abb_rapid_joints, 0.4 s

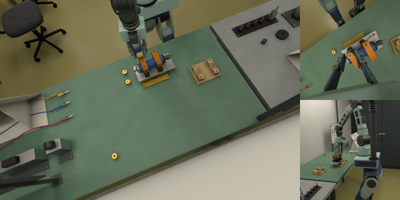R joints 37 9 12 129 -2 42 -6, 342 -148 149, 0 0 -100, 29 96 0, 34. Torso joints 389. Base. Camera 832 -214 789, -37 4 -93, 36 93 -11
MoveAbsJ [36.5,8.5,11.7,129.4,-2.5,42.5,-6.3], vmax, fine, tool0;
g_MoveTo 34.1;
Set_torso [389.1];
Set_base [0.0,0.0,0.0];

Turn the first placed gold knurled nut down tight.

MoveAbsJ [41.1,8.7,16.7,129.3,-3.7,42.6,-56.5], vmax, fine, tool0;
Set_base [-0.1,-0.1,0.0];
